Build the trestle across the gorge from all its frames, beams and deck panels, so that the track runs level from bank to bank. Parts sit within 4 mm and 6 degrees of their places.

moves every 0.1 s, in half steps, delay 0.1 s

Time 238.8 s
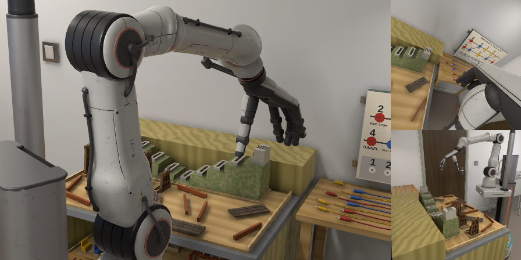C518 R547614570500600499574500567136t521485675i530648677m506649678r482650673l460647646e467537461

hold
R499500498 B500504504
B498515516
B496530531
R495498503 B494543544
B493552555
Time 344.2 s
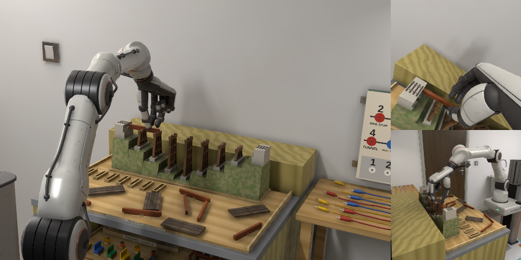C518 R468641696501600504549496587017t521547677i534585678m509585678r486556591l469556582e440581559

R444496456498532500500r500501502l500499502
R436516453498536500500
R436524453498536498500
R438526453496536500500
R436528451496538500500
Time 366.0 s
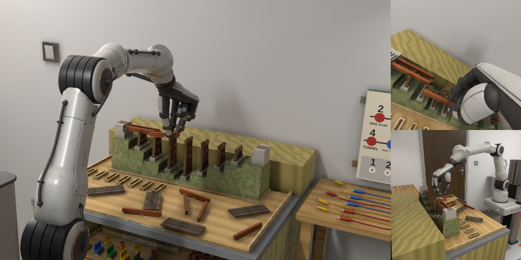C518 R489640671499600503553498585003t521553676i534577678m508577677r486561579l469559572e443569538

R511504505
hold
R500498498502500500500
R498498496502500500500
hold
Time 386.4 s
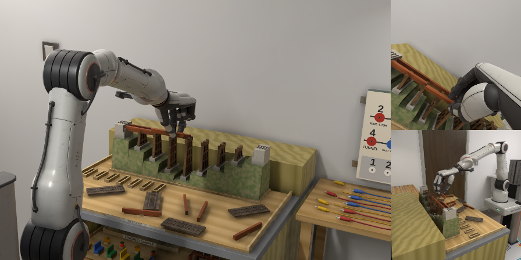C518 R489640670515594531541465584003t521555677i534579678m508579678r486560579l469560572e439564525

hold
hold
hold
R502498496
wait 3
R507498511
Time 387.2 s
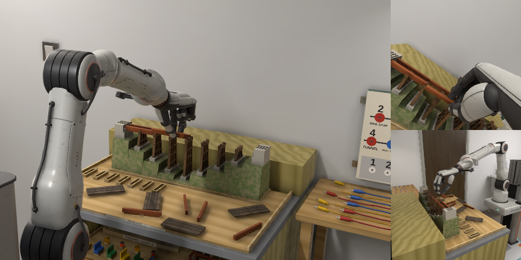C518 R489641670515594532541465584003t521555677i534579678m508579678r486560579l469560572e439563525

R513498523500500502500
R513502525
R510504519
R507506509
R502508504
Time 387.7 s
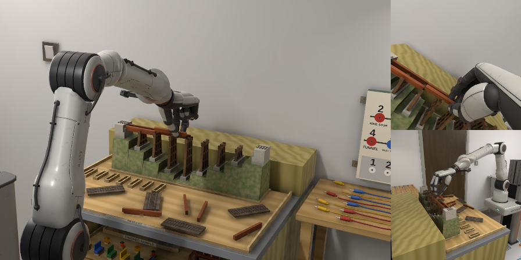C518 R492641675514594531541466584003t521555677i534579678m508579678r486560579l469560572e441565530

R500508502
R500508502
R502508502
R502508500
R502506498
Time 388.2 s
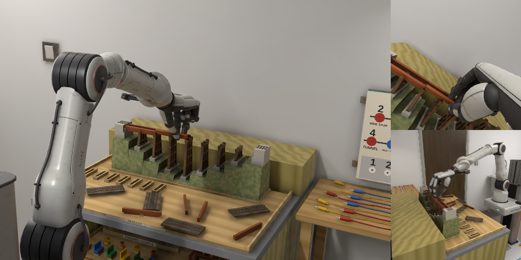C518 R492644677514594531541465584003t521555677i534579678m508579678r486560579l469560572e442566532

R500504496
hold
R500500498
hold
hold
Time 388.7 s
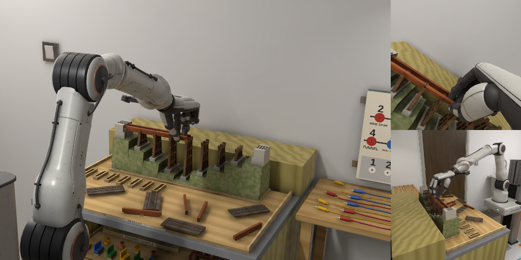C518 R492645677515594532541465584003t521555677i534579678m508579678r486560579l469560572e442566532

Rt501515495i498493497m500492496
R500498496t500505499i499497499m500497499
R499496494t500499500i500501500m500501500
R500494496t500499500i500501500m500502500
R502492496504500500500t500499500i500502500m500502500
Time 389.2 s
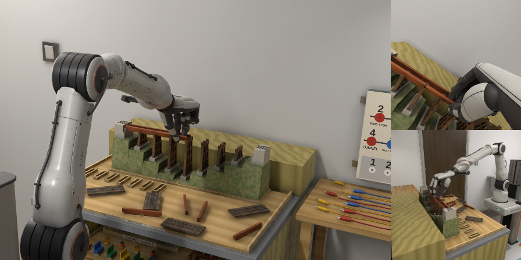C518 R492645676515594532541465584006t521553677i534580678m509580678r486560579l469560572e442566532

R500490496508500497500t500498500i500502500m500502500
R500488500t500497499i500504500m500503500
R502488504504500498500t500497500i500502500r500500501l500500501
R502490504t500498500m500501500r500497504l500499502
Rr500497509l501497507
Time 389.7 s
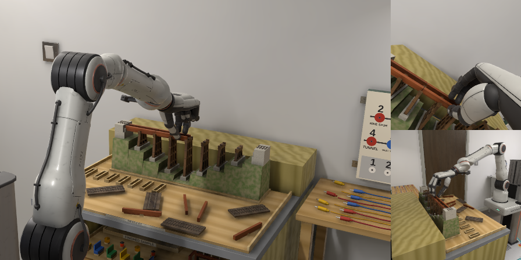C518 R493643677516592535540461583013t521550677i534584678m509584678r486560580l468560573e441566531

Rr500499506l501498505
Rr500500504l501498507
R502496496r500500503l501499506
R499484494l501498504
R496472486r500500503l500500502
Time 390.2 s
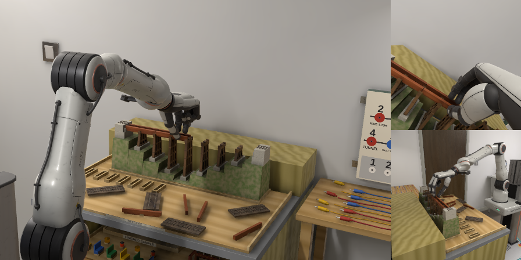C518 R493642677516592535541461583013t521550677i534584678m509584678r486557589l470556583e441566531

R496466468496510502500r500500503l500500501
R500472448493522505500t501498500i500502500m500502500r500500503
R504494437491528505500l501500501
R510520430489534507500
R512536430487536510500r500500501
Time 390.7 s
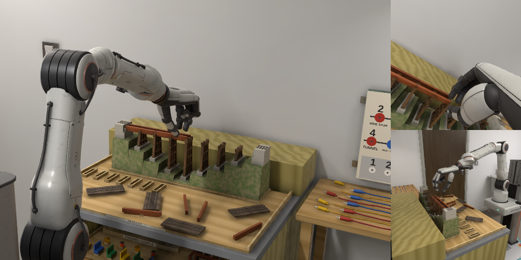C518 R493638665518594528555467577016t521548677i534585678m509586678r486557593l470555584e438563523

R512540432487538510500
R512542432487538510500
R512544430487536510500
R512544432489536509500
R514546432489538511500
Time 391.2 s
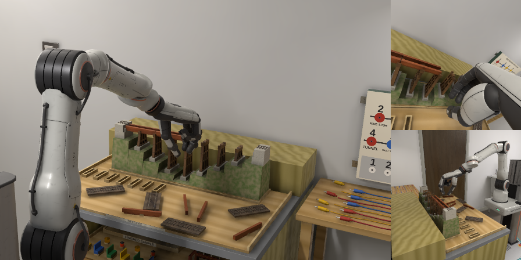C518 R496649646516598513580480556017t522548677i534585678m509586678r486557594l470556585e436562520

R514546430490538513500
R515546428492538513500
R515546428492536513500
R514550430493536513500
R512558436495534513500
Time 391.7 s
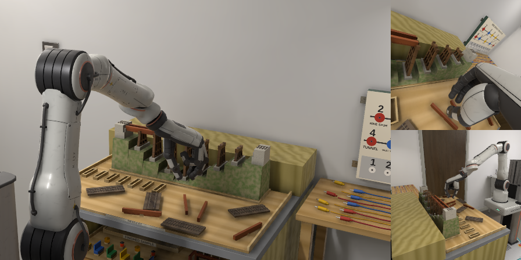C518 R499662627507600503596493526017t522548677i534585678m509586678r486557594l470556585e437562519

R511562444495528511500
R509554461495518509500
R504534481497508504500
R501516494498504500500
hold
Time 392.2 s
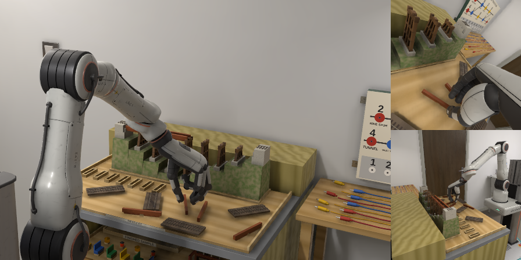C518 R501675617499600500600501508017t522548677i534585678m509586678r486557594l470556585e438563522

hold
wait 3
R498500500
hold
hold
hold
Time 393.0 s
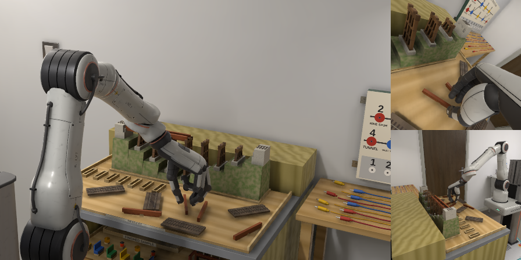C518 R501675617500600499600500507017t522548677i534585678m509586678r486557594l470556585e439563523

R500508498
R500520498
R500526498
R500522498t500504500i500497500m500497500
R500514498t500506500i500495500m500495500
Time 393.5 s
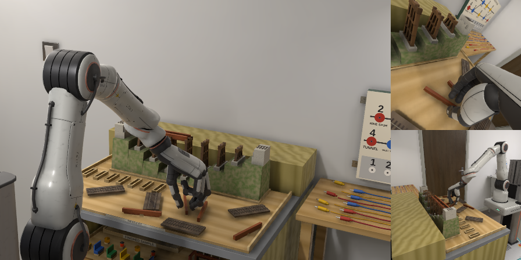C518 R501679617500600499600500507016t522548677i534585678m509586678r486557594l470556585e439563525

R502506498i500495500m500495500
Rt500505500i500494500m500495500
Rt500502500i500494500m500495500
Rt500502499i500499499m500499499
Rt500510497i499497498m500497498r500500498l500500498
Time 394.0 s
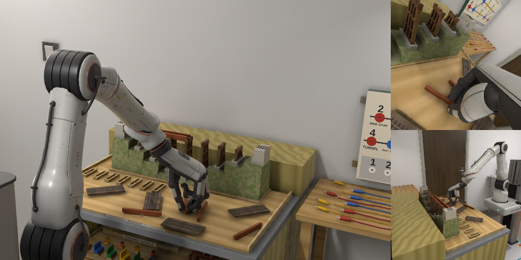C518 R501681617500600499600500507005t522552678i534578679m509579679r486557594l470556585e439564525

Rt501518494i498494497m500494496r500500496l500500496
Rt502521493i498491497m499491496r500500496l501500496
Rr500500496l501501496
Ri498490497m499490496r500500496l501501496
Ri498490496r499500496
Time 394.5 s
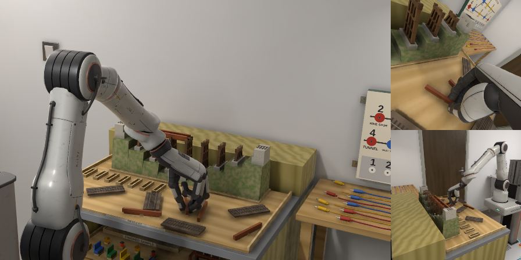C518 R501681617500600499600500507003t522555677i534579678m508579678r486557588l470556580e439564526

R500490498r499501496l500501497
R500482498t502520493r500501496l500501497
R500476500
R500476500r500501497l500501497
R500482498
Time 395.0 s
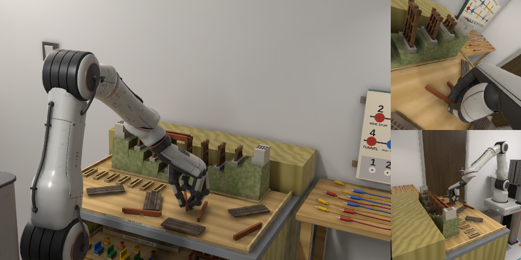C518 R501677617500600499600500507003t522555677i534579678m509579678r486558583l470558575e439563524

Rr499502498l500501498
hold
hold
R503492506502494500500r500502499
R508482515502486500500
R514468529500478500500
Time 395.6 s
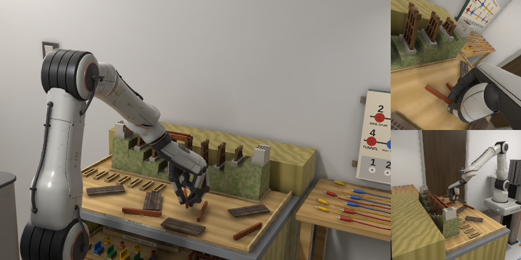C518 R501676618500600500600500509003t522555677i534579678m509579678r486560580l469559573e439563523

R517458540500470500500
R520454546502466498500
R520452546502464498500
R520452546502464500500
R520452546502466500500
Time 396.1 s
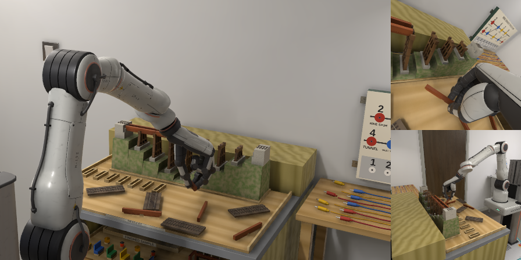C518 R505665629501600499593500537003t522555677i534579678m509579678r486561580l469559572e440563523

R520452546502466500500
R519452544504466500500
R522450546504464498500
R522452546504464498500
R520454546504464500500
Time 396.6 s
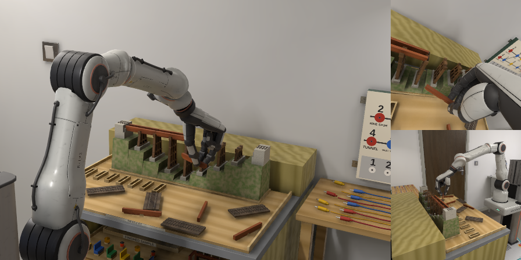C518 R511652642501600500576499565003t522555677i534579678m509579678r486561580l469559572e443564526

R519454544502466502500
R520454546502464502500
R517462544504466500500
R514478533504474500500
R509492521504484500500
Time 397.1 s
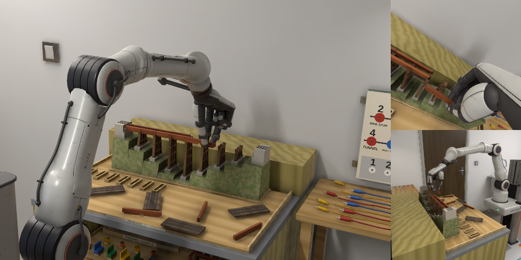C518 R516641656502600501550499586003t522555677i534579678m509579678r486561580l469559572e450568534

hold
R500498500502498502500
R500498498
hold
hold
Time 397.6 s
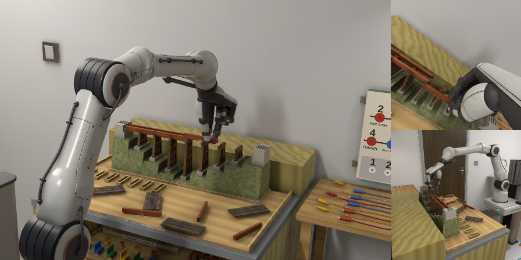C518 R518640659501600502543498590003t522555677i534579678m509579678r486561580l469559572e453570537

hold
hold
R498498496
hold
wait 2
R505498509
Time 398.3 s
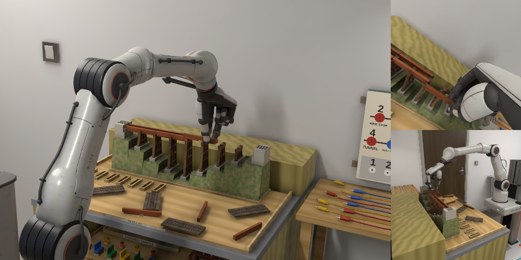C518 R517640658501600502544497590003t522555677i534579678m509579678r486561580l469559572e453570537

R511498523
R518500534
R521502540
R516502532500500498500
R511504523
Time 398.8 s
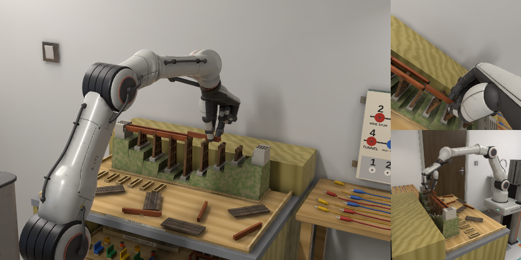C518 R521641666501600502544498590003t522555677i534579678m509579678r486561580l469559572e457574544

R505504511
R504508503
R502508502
R500508502
R500508504
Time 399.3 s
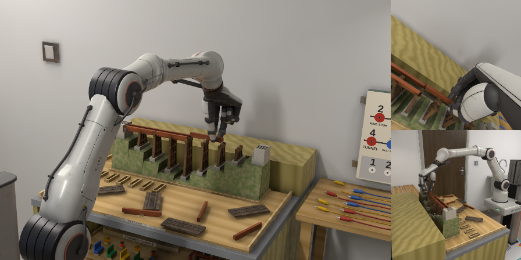C518 R523643670502600502543498590003t522555677i534579678m509579678r486561580l469559572e459577547

R500508502
R500506500
R500506498
hold
R500500496
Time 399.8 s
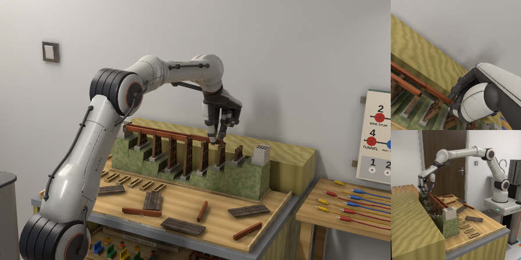C518 R523645671502600502543498590003t522555677i534579678m509579678r486561580l469559572e459578548

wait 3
R500498498t502515495i498493498m500493496
R500496498t501505499i499498500m500497499
Rt500499500i500501500m500501500
Rt500499500
Rt500499500i500502500m500502500
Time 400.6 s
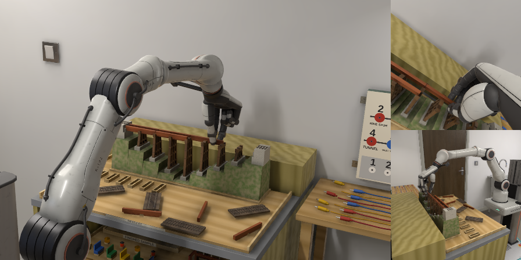C518 R523645670502600502543498590005t522554677i534580678m509580678r486561580l469559572e459577548

Rt500498500i500502500m500502500
Rt500494500i500505500m500506500r500499502l500499502
Rm500504500r500500505l501497504
Rr500499506l501498507
Rr500499504l501499505
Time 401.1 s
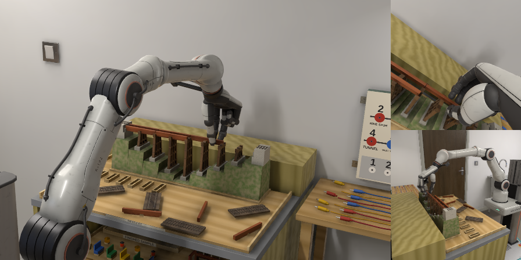C518 R523645670502600502544498590016t521548677i534585678m509585678r486560582l469557574e459577548

R500492498r500496506
R500480498r500497505l500500502
R491468489500498500500r500498505l500500502
R473458473500496500500r500500503l500500502
R452464453500494500500r500500503l501500502
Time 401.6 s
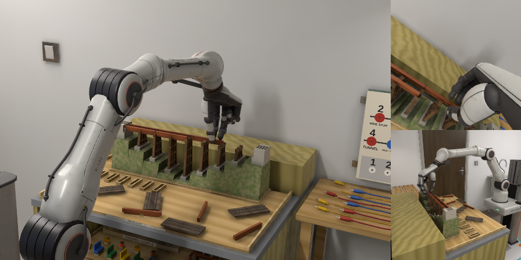C518 R522642670502600502543498590018t522547677i534586678m509586678r486557591l469556581e458577547

R434486435500492500500l501500502
R425510429498492500500l501500502
R420520425496490502500l500499502
R420522425496490502500
R422524425498490502500
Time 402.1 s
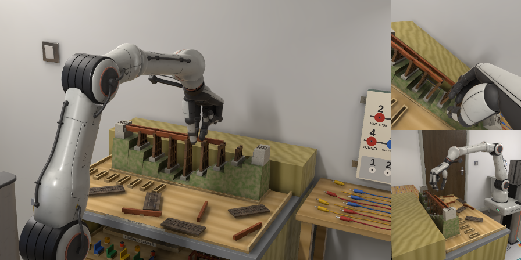C518 R505640654502600502537497593018t522547677i534586678m509586678r486557594l470556584e446566529

R422524425498490502500
R420524425496490502500
R420524425496490502500
R422524425496490502500
R422526425496490502500
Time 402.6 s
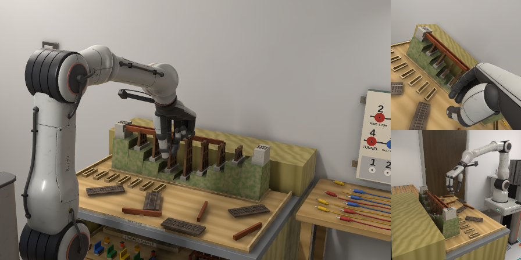C518 R483646633502600502528498596018t522547677i534586678m509586678r486557594l469555584e434561508

R425528429496490502500
R427542432496490502500
R438562441496490502500
R455580457
R471588473498496504500
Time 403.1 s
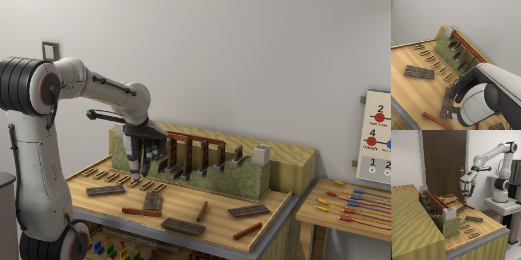C518 R464657615502600501519499598018t522547677i534586678m509586678r486557594l469555584e426562489

R486576488
R495554495
R500530498
R500512498
hold
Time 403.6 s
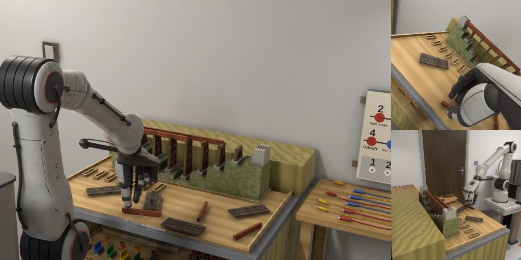C518 R459675611500600500518500598018t522547677i534586678m509586678r486557594l469555584e428561492

hold
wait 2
R502498500
R502498502
hold
R502500500
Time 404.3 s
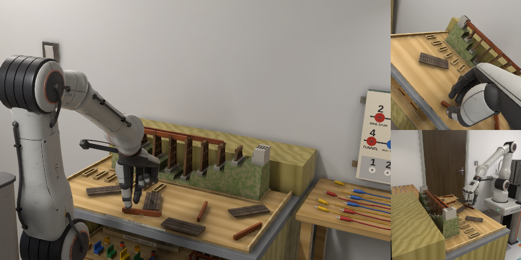C518 R460675611500600500518500598018t522547677i534586678m509586678r486557594l469555584e428561492

hold
hold
R500510498500498498500
R500520498498496498500
R500526498
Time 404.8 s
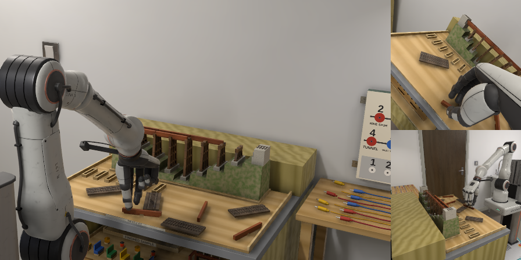C518 R460676611501600499517500599018t522547677i534586678m509586678r486557594l469555584e428561492

R502522500t500504500i500497500m500496500
R502514500t500507500i500494500m500494500
R500508500m500494500
Rt500506500i500494500m500494500
R500500498t500501500i500494500m500494500
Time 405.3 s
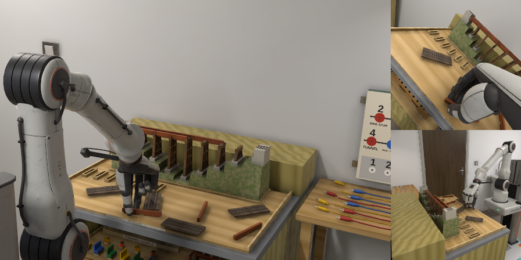C518 R460681611500600499516501599006t522553677i534580678m509580678r486557594l469555584e429561496

Rt500505498i499498499m500498499
Rt501513496i498496498m499495497r500501497l501501498
Rt502521492i498494496m499493495r500500496l501501496
Rt502522492i498491496m499491495r500500496
Ri498490496m499490495r500500496l501501496
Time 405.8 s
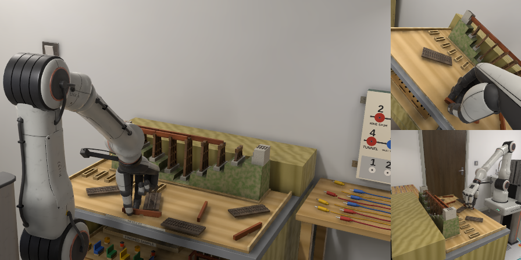C518 R460681611501600499516501599003t522555676i533579678m509578678r486557591l470556582e429561496

Rr500500496l501501497
R502496500r500500496l501501497
R500486500r499501496l500501497
R494474501
R475464509502500500500t502519493r500501496l500501497
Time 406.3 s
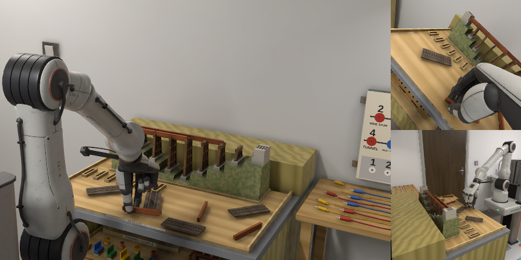C518 R460679611501600499516501599003t521555676i533579678m508578678r486557585l470558576e429561495

R452460522504500500500
R429474533504500500500r500501497l500501497
R418500536506500499500
R437526528r499502498
R467538514
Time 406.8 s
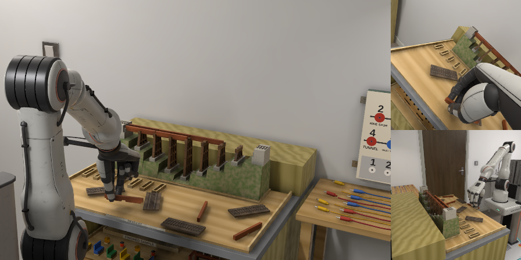C518 R444674618502600503516497599003t521555676i533579678m508578678r486558581l469559573e430561492

R489536505
R496524500502500502500r500502499
R500510498
hold
hold
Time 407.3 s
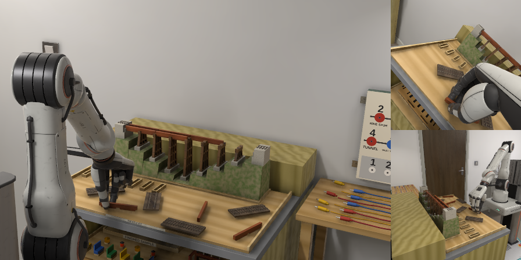C518 R441681620502600503516496599003t521555676i533579678m508578678r486561579l469559572e431561498

Rt501510497i499495498m500495497
Rt500501500i500499500m500499500
Rt500499500i500501500m500501500
Rt500499500i500502500m500502500
Rt500499500i500502500m500502500
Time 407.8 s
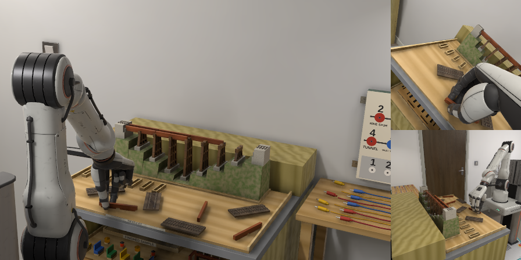C518 R441681620501600504516496599006t521553677i533581678m508580678r486561579l469559572e431561498

Rt500498500i500503500m500503500
Rt500495500i500505500m500505500r500498505l501498504
Ri500503500l500498504
Rr500498510l501497508
Rr500498507l500499505
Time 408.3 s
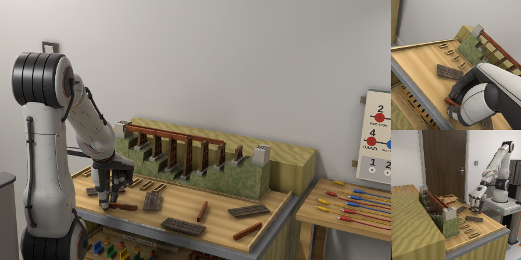C518 R441681620501600504516496599016t521548677i533586678m509585678r486559584l469557576e431561498

Rr499500505l500500504
Rr500500503l500500502
Rr500500503l501500502
Rl501500502
Rr500499502l501500502
R506500497
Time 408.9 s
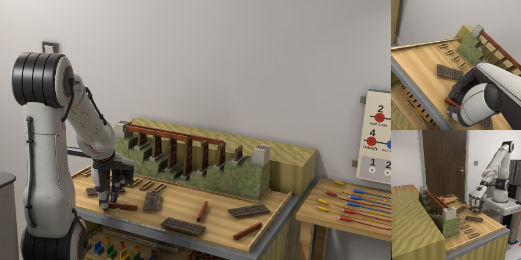C518 R441681620501600504516496599017t521548677i533585678m509586678r486558593l470556583e431561498

R514500496l500499501
R528498495498502500500
R539496493496504500500
R547496490496504502500
R549498490496504502500
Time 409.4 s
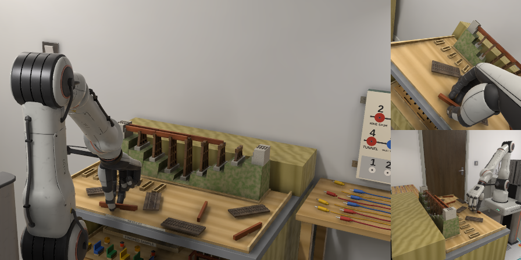C518 R448681619501600502518498598017t521548677i533585678m509586678r486557594l469555584e431561498

R543498491496504500500
R534498494498504498500
R522498495t500505500i500495500m500494500
R510502497
Rt500505500i500495500m500494500
